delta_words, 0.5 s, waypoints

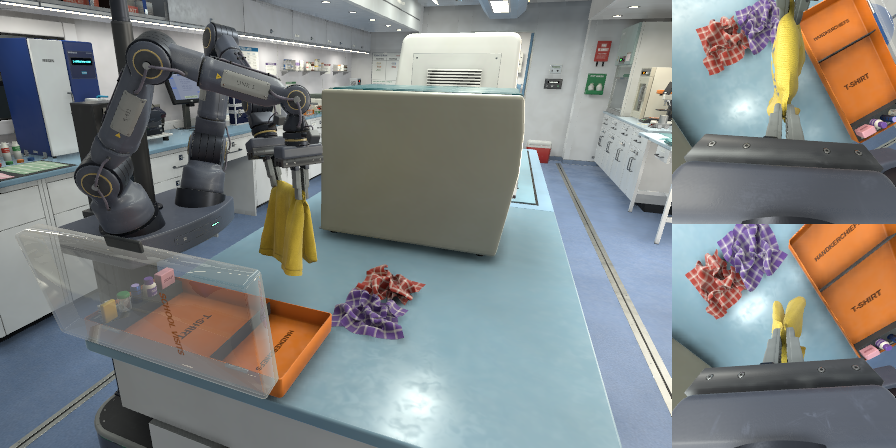R -80 289 1001, 6 100 -7, -83 1 -56, 7. L -158 288 1112, 24 90 -35, -83 0 -56, 5. Base. Camera 579, 1 34 94, 100 -2 0

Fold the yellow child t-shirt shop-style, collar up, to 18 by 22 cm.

R left 38 up 1 near 48 cw 13 close 1 L left 13 up 2 near 32 cw 13 close 5 B500500500
